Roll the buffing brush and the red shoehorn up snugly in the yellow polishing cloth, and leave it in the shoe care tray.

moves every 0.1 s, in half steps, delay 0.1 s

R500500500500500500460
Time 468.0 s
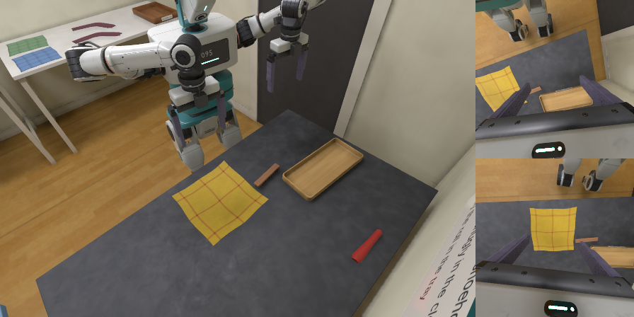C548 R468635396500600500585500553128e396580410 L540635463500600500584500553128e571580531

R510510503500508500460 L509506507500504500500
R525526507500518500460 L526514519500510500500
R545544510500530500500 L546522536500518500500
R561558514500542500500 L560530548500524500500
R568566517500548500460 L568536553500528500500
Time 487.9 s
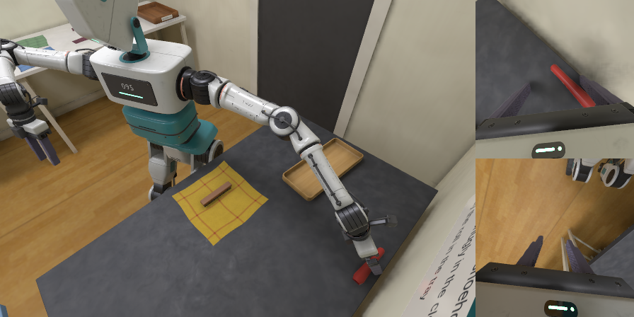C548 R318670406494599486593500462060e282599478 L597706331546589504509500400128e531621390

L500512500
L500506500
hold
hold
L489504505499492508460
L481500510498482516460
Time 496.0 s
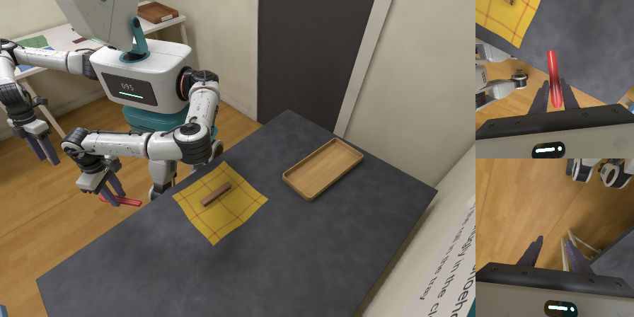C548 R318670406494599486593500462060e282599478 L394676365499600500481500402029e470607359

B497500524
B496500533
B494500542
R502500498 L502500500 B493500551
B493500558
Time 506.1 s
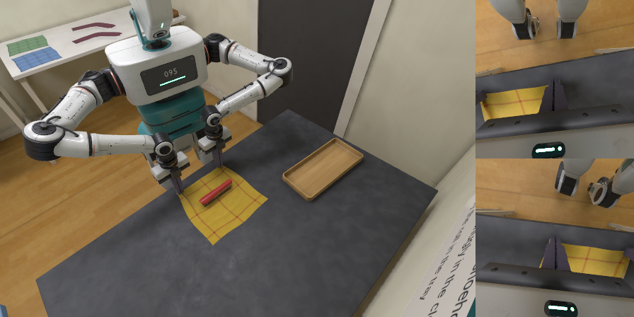C548 R434708394500600500575500566002e372608366 L472708428500600500576500565002e535622463

R534446472502500502500 L523444461
R539444467503500504500 L528444455504500502500
R541450461507500507500 L532452452509500507500
R542460455511500509500 L537460448513500512500
R543474451516500514500 L539472447514500514500
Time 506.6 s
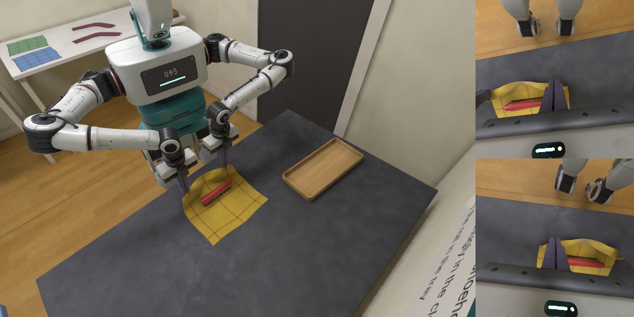C548 R444694385496600504575500566002e376603367 L479694416496600505576500566002e536615464

R545486451520500517500 L541484447518500516500
R542498453522500519500 L541500451522500519500
R538508455521500521500 L538510455524500519500
R531518464521500521500 L531518464524500519500
R522524473522500519500 L524524473522500519500
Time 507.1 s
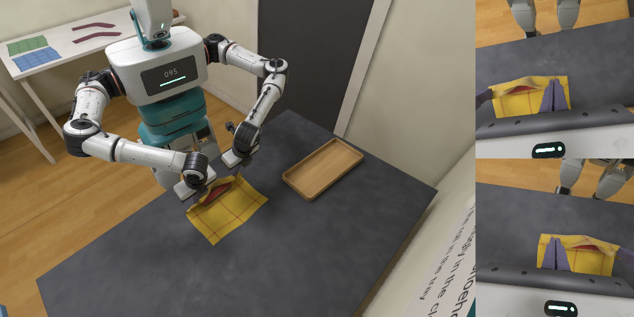C548 R455693373478594525575500566002e396609370 L490692403478594525576500565002e530619457

R515530480518500516500 L516530482518500516500
R510536485512502514500 L512536485515500512500
R505528491507500509500 L509528491509500505500
hold
hold
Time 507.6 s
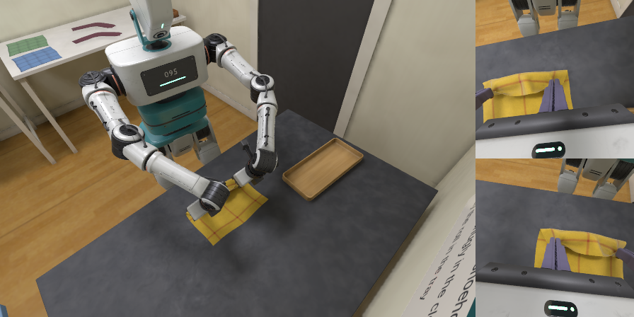C548 R458700370467586539575499566002e417624380 L493700399467586539576500565002e517628447

hold
hold
hold
R500500500500502500522 L500500500500500500522
hold
hold
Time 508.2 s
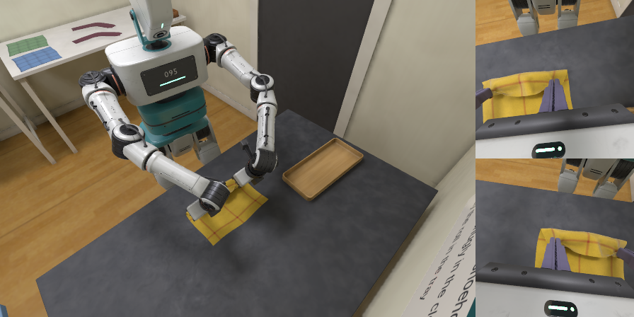C548 R458700369467586538575500566002e417624380 L493700399468587538576500565002e517628447

hold
hold
hold
R504482488493500495500 L508482497493500495500
R507464477485500488500 L521464491485500490500e536460521
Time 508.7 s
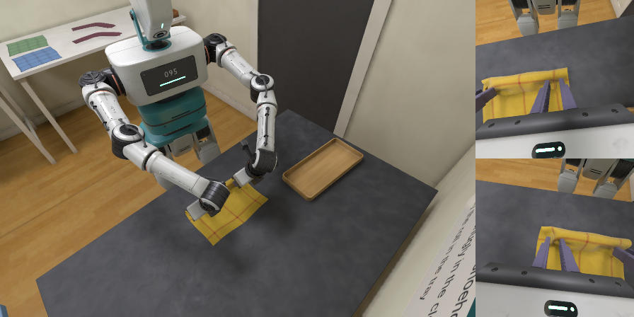C548 R458700369468587538576500565024e417624380 L493700399468587538576500565024e517628447

R513452463480500483500 L535452480480498483500
R522454452479500479500e468444482 L542454469478498481500
R534464442477500479500e479454493 L548466456477500479500
R540476437475500479500 L551478448475500479500
R545482435475500479500 L554482444475500479500
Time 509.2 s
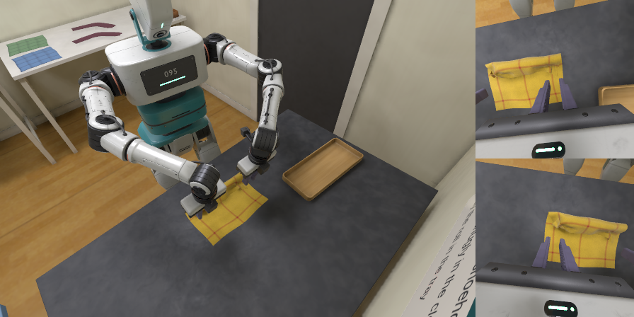C548 R464689357484597519576500565024e408611375 L504689390484597519575500566024e525617452

R547484435477500479500 L556484445477500479500
R537488446480500481500 L544488453480500481500
R527492459484500486500 L533490466484500486500
R515494478491500493500 L516494482
hold
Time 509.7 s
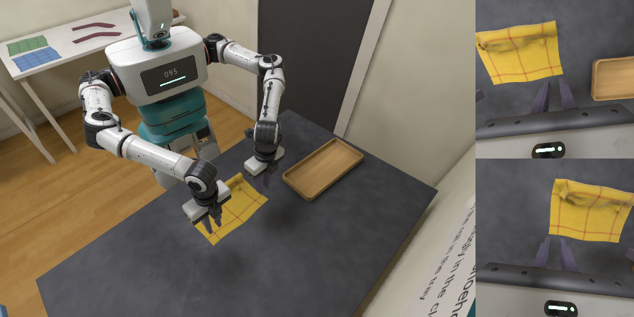C548 R474685343500600501576500565024e407608375 L516685378500600500575500566024e525613453

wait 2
L500500500
hold
R500514500 L500516500
R502540502 L502540502
R503568504 L503566504e503526504
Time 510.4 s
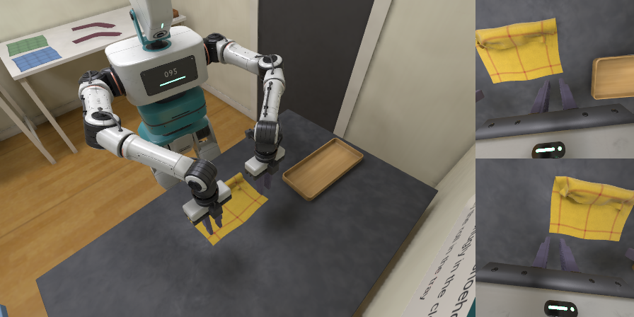C548 R474686342500600500576500565024e408608375 L516686378500600500575500566024e525613452

R503586504 L503584504
R502580502 L501580504
R502558502 L502558502
R502538500 L502538500
R500526498 L500526500
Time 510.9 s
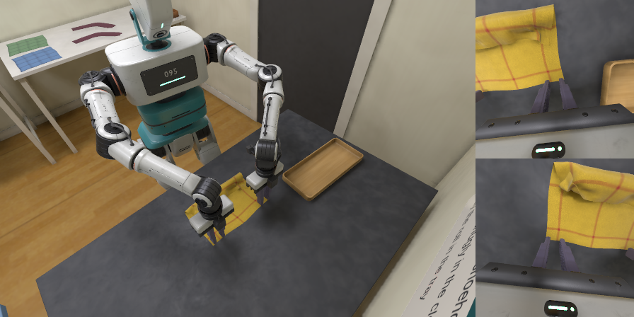C548 R475705343500600500576500566024e410619376 L517705379500600500575500566024e525623452

R500516500 L500516500
R500506500 L500506500
hold
hold
R502502502500500500490 L496502498500500500490
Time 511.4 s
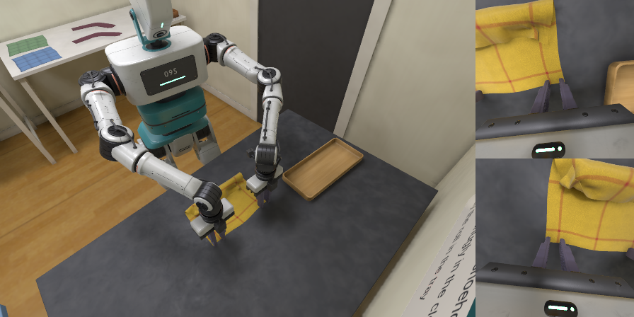C548 R475709343500600500576500565024e411621376 L517709379500600500575500566024e524625452

R503502504500500500490 L495502495500500500490
R505502505500500500490 L495502495500500500490
R507502505 L495502495500500500493
R505504505500500500493 L495502495500500500493
R505504505500500500493 L497502496
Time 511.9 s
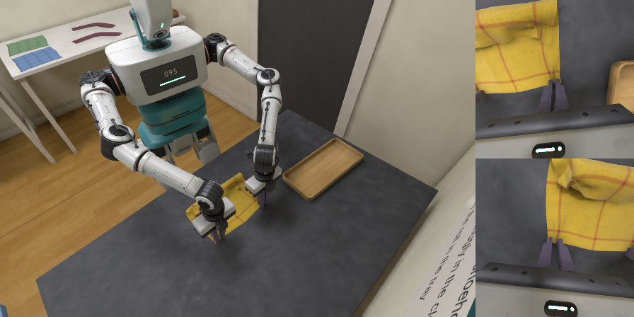C548 R476709344500600500576500566006e412621376 L515709378500600500575500566004e523625451

R502502502500500500495 L498502498500500500495
hold
hold
R494480511498500498500 L491480507496500498500
R489458523495500495500 L480458514495500495500e526460519
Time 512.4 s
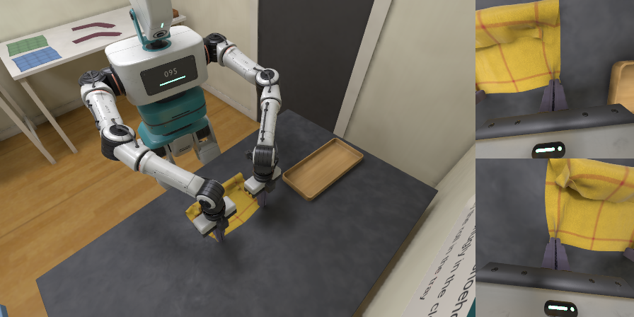C548 R477709345500600500575500566002e412621377 L515708378500600500575500566002e523625451

R482442530489500491500 L471444520489500491500e533450526
R477442535487500488500 L466442526487500488500
R473448539486500486500e428434483 L466446532484500486500
R470452543482500484500 L463452536482500484500
R464460548480500481500 L459462539480500483500
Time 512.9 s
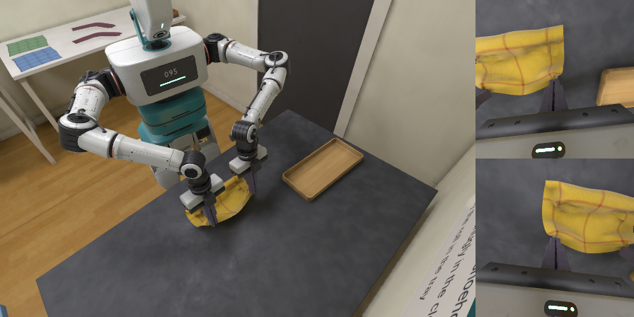C548 R471694354511598487576500565002e395605370 L506694385512598487575500566002e531613458

R459470549478500481500 L458470543478500481500
R457478551478500481500 L458476545478500481500
R457484553478498483500 L456484547478500481500
R457496553480500483500 L453494550478500481500e486484486
R455506551480500483500 L455504551480500481500e475492473
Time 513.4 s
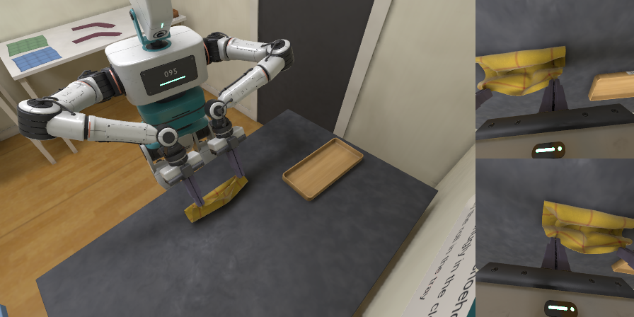C548 R461687366527591468575500566002e377593370 L496687396527591468576500566002e534605463

R457518549482500484500 L459518549482500484500e468508464
R462528545484500484500 L460530545484500486500
R467536540486500486500 L465536538487498488500
R473540535489500491500 L472540533489498491500
R480544528495500495500e511558489 L478544527
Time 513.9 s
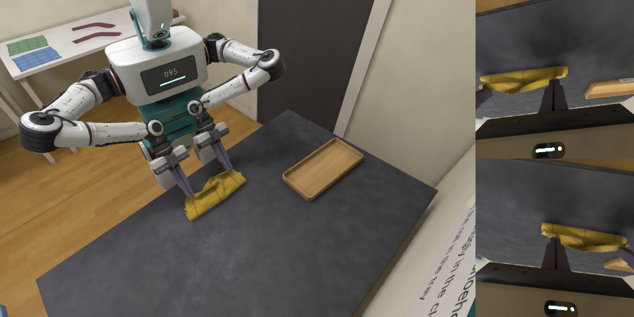C548 R449694380541578453576500566002e373602368 L484693409541578453575500566002e525609453

R483544520e503562494 L483544520
R488544513e501552496 L489544511
R493542505 L493542505
R498526502 L499526504
L500508502
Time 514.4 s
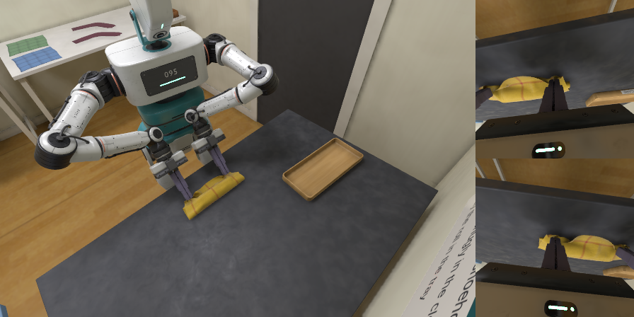C548 R446705384542577452576500565002e375616366 L480705413542577451575500566002e519619447

R500502500
hold
R500500500500500500522 L500500500500500500522
hold
hold
hold
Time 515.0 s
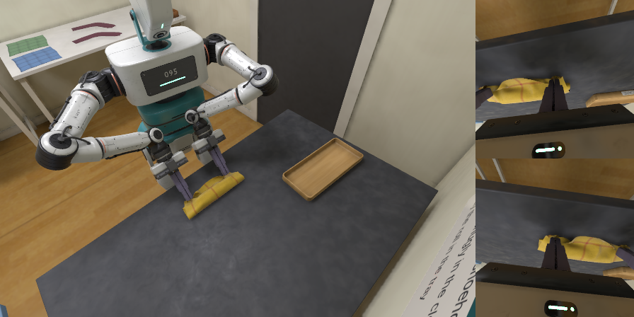C548 R446705384542577452576500565009e375617366 L480705413542577451575500566002e519620447

hold
hold
hold
hold
R492482497509500507500e500498500 L505478507511500507540e522468517
R481460493518500516500e445458503 L508456515520498517540e547444538
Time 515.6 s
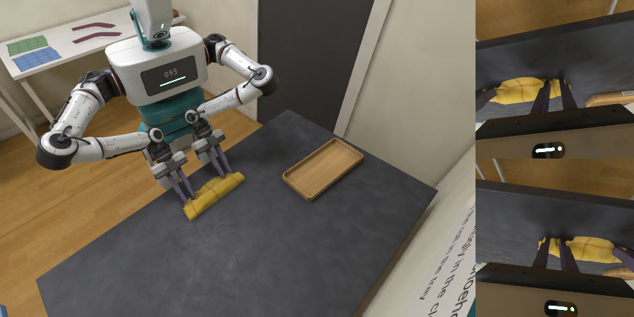C548 R445705384541578452576500565024e375617366 L480705414541578452575500566033e519620447

R470440486526500519500e422430510 L507442509521486525536e552448549
R458432480527504522500e419420518 L504442502517472528500e539462541
R448432477524506519500 L503448494509458525500
R441436472520508517500 L502458486503448521500
R435440469520508515500 L498466482504444519500
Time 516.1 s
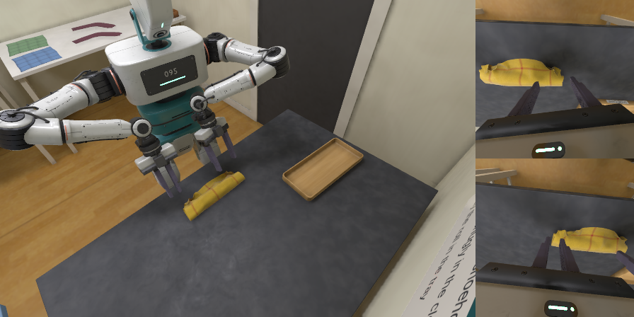C548 R434688379525592469578500563024e356601370 L482690414530591472556506582080e529609457

R436442467518510514500 L495472477501444520500
R437442470518510514500 L491478473501444520500e491500491
R441444472516508514500 L492484469502444518500
R450454477515506512500 L488490464500444518500
R464466485511504509500 L485498462499444520500
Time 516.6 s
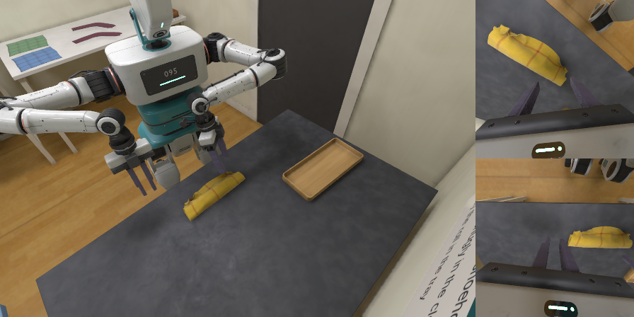C548 R419673371513598483582499557024e336597378 L480684408524596488510510599080e528609455

R479482491 L483502459499444520500
L483502458502444518500
R500502500500502502500 L482500455501446520500
R500502500 L483500458500448518500e485508488
Re502492502 L490502468498460514500
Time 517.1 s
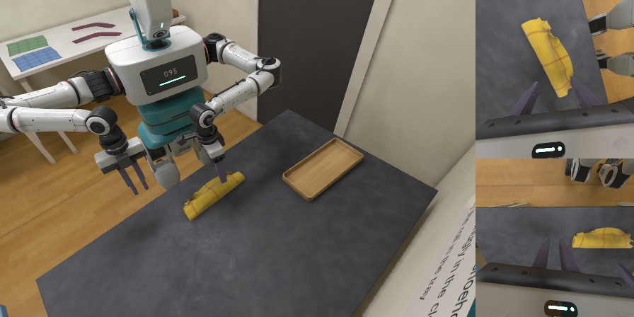C548 R414669369508599488583500555024e334597380 L475684396507600500451504587080e523614450

L486502482499478508500e492466497
L490500487499484506500e476404495
L499500490499488504500e478412499
L505496493e492462503
Le500492502
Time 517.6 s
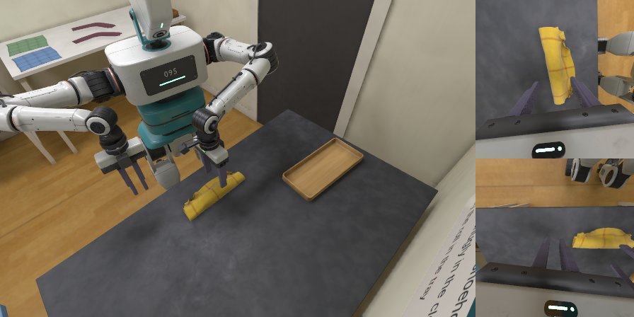C548 R414669369508599488583500555024e334596380 L473684391500600500435500576080e518601449

L502500500
L500504502
L500522502500498500500e494494497
L498544504e485486494
L498564504500498500500e475488487
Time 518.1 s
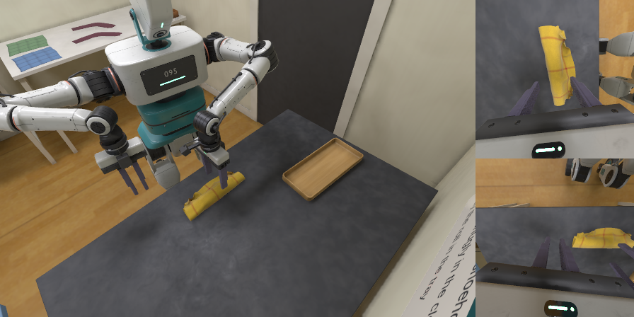C548 R414669369508599488583500555024e334596380 L474686391500600500434500575080e518600449

L496578503500498500500e472496482
L498568502e476504483
L500552502e485512488
L500536500
L500526500
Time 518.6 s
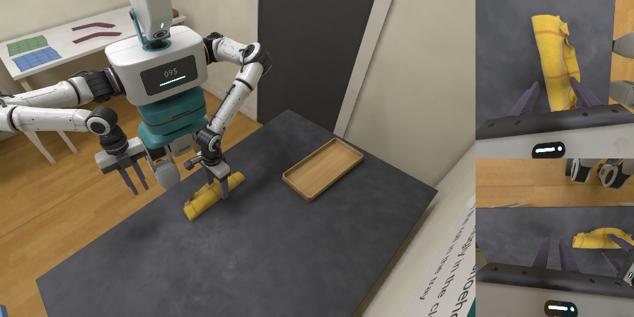C548 R414669369508599488583500555024e334596380 L473704392500600500433500574080e512599445

L500516500
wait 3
L500500500500500500460
L500500500500500500460
L500500500500500500460
hold
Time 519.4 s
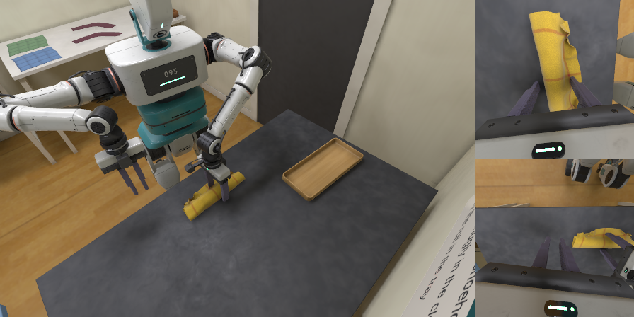C548 R414669369508599488583500555024e334596380 L473707392500600500433500574080e511602444

L500500500500500500460
L500500500500500500473
hold
hold
hold
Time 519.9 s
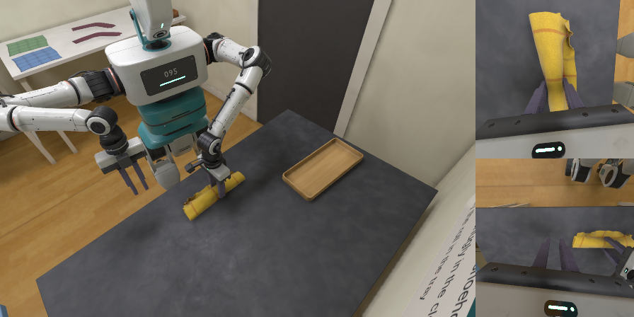C548 R414669369508599488583500555024e334596380 L473707392500600500433500574040e511602444

hold
hold
L500500500500500500495
hold
hold
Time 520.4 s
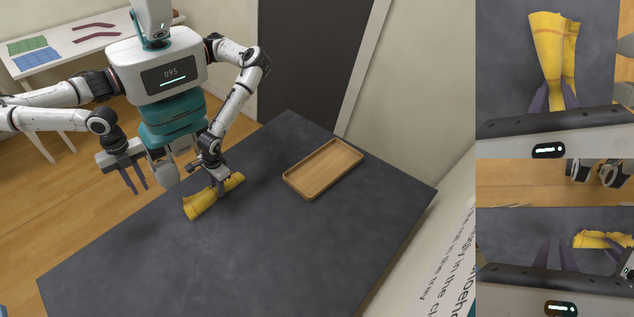C548 R414669369508599488583500555024e334596380 L473707392500600500433500574031e511602444

L500470500
L502436500498500498500
L514414502497500496500e509440525
L529412506495502495500e516436534
L563440510493502495500
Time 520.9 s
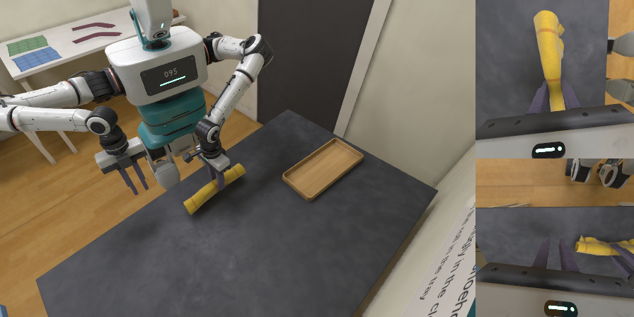C548 R414669369508599488583500555024e334596380 L475693392502600498433503575031e512594447

L595478516495502495500
L608498520495502495500
L610502522495502493500e551492555
L608500520493502493500e545492554
L608500520493502493500e545498556
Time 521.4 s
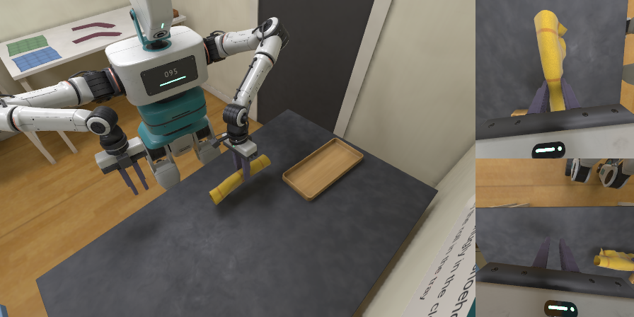C548 R414669369508599488583500555024e334596380 L501688397507599491435511576031e526588461

L610502520495502493500e545508556
L610500520495500493500e551526561
L608500520495500495500e552540565
L608502520493502495500e546540564
L610500520493502493500e538538563
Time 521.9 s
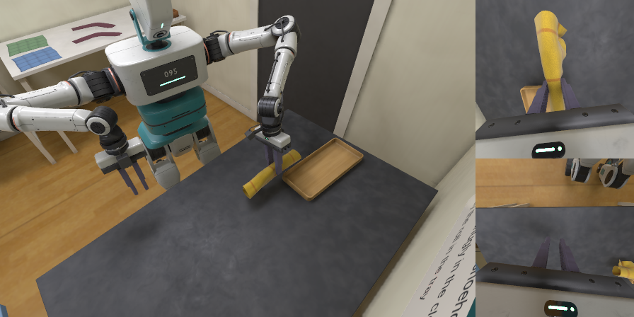C548 R414669369508599488583500555024e334596380 L531688403511598485437519575031e540592478

R500500500 L608500522493502493500e531536558
L608500520495502493500
L608500520495502493500
L608500520493500493500
L610500520493500493500
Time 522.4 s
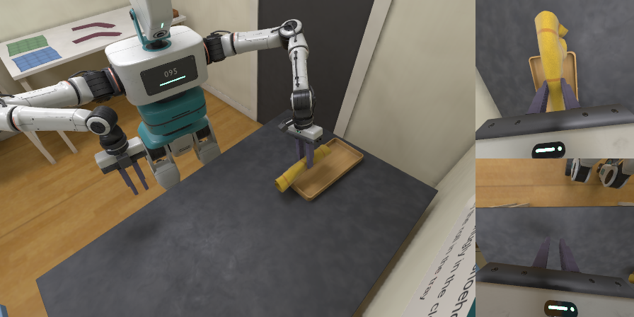C548 R414669369508599488583500555024e334596380 L561688408517596479440527575031e547601493

L608500520493502495500e507514525
L603504517493502495500
L579528514495500495500
L547554512497500496500
L514552514
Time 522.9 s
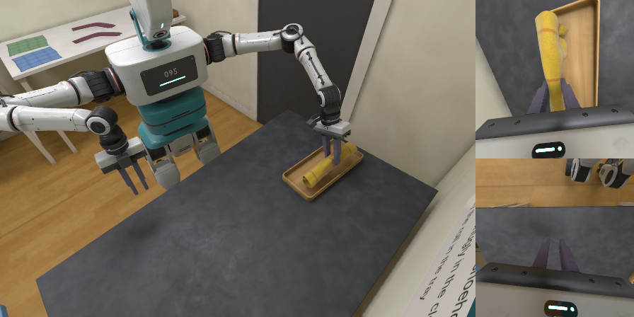C548 R414669369508599488583500555024e334596380 L587693413520594473442533574031e549607499

L491536519
L481526524
L479524525e505514525
L481522524
L486518518
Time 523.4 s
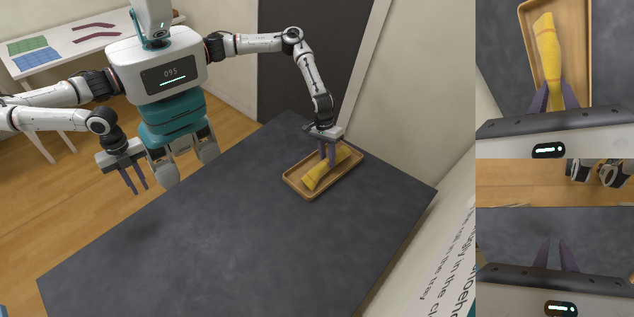C548 R414669369508599488583500555024e334595380 L585702418521594473442535574031e550611504

L491510511
hold
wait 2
L500500500500500500522
hold
hold
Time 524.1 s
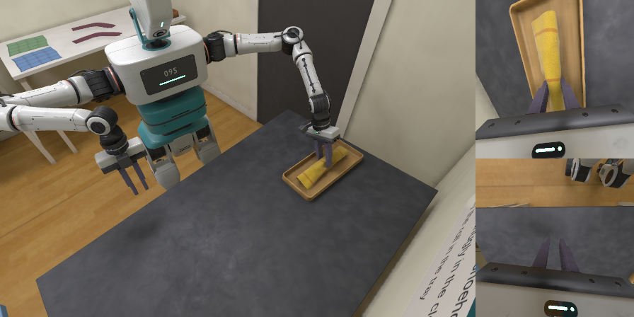C548 R414669369508599488583500555024e334595380 L583704421521594473442535574031e551612507

hold
hold
hold
hold
hold
L495478505
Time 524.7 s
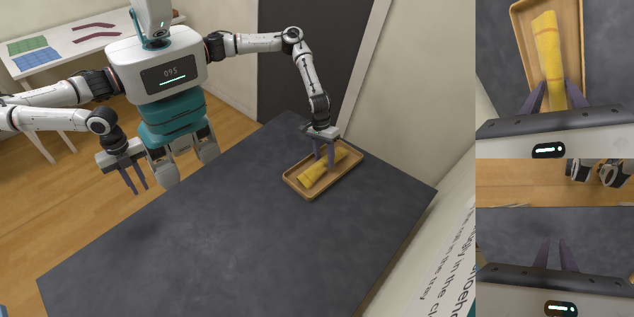C548 R414669369508599488583500555024e334595380 L583704421521594473442535574053e551612507

L491452511
L488430515
L488416517
L490410515
L493412509e493470519
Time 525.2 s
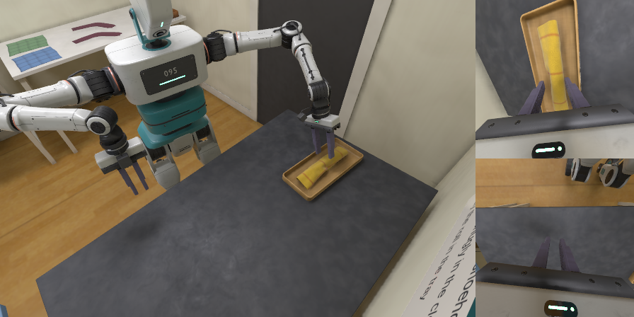C548 R414669369508599488583500555024e334595380 L581690424521594472442535574053e550608514

L495428505
L498446504
L500472502
L500492500
hold
